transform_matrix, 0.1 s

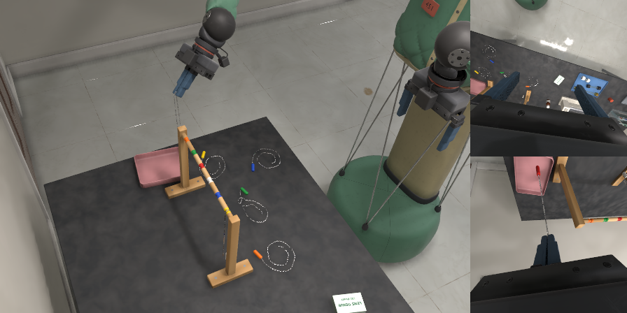R 980 -131 300, 68 18 -71, -26 97 0, 1. L 638 375 449, 0 0 -100, 0 100 0, 110. Camera 1383 794 1145, -37 -57 -74, -86 50 4
right matrix: -0.685 -0.256 0.683 0.980 -0.182 0.967 0.179 -0.131 -0.706 -0.002 -0.709 0.300; gripper: 0.001
left matrix: -1.000 -0.001 -0.002 0.638 -0.001 1.000 -0.001 0.375 0.002 -0.001 -1.000 0.449; gripper: 0.110

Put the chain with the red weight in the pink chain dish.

right matrix: -0.682 -0.269 0.680 0.990 -0.193 0.963 0.187 -0.138 -0.706 -0.003 -0.709 0.252; gripper: 0.000
left matrix: -1.000 -0.001 -0.001 0.638 -0.001 1.000 0.000 0.375 0.001 0.000 -1.000 0.449
